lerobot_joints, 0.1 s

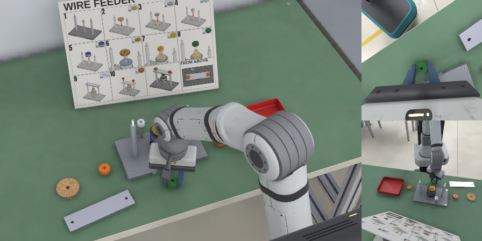R joints -1 15 119 0 47 -139, 492 7 869, 0 0 -100, 65 76 0, 28. Torso joints 371. Camera -191 506 2099, 52 -39 -76, -59 -81 2
{"j1.pos": -0.8, "j2.pos": 14.7, "j3.pos": 118.5, "j4.pos": 0.1, "j5.pos": 47.0, "j6.pos": -138.7, "grip.pos": 26, "t1.pos": 370.6}

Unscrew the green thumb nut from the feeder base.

{"j1.pos": -0.9, "j2.pos": 14.7, "j3.pos": 118.6, "j4.pos": 0.1, "j5.pos": 46.9, "j6.pos": -138.7, "grip.pos": 37, "t1.pos": 370.7}
